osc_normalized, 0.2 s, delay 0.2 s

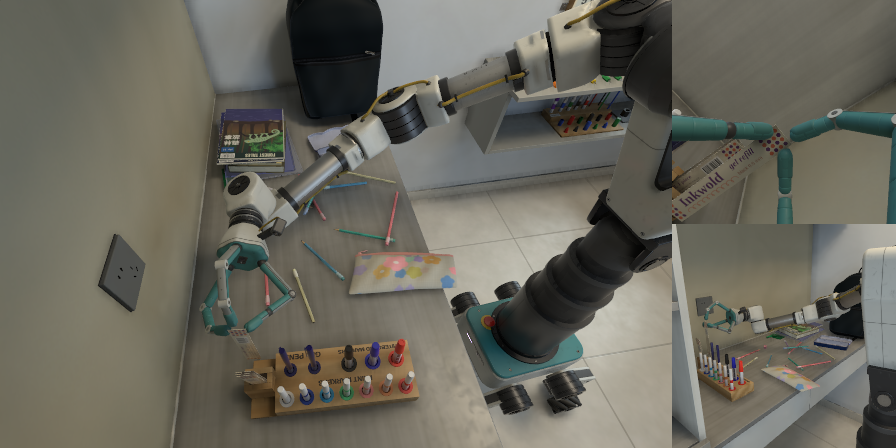R 738 60 224, 14 99 4, 89 -14 44, 19, tips 0 -18 167, 12 7 166, -14 9 167. Base. Camera 622 250 697, -12 -60 -79, -97 23 -3

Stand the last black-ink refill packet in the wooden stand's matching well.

[0.004, 0.050, -0.002, 0.019, 0.028, -0.011, 0.82, 0.000, 0.000, 0.000, 0.000, 0.000, 0.000, 0.000, 0.000, 0.000, 0.000, 0.000, 0.000]
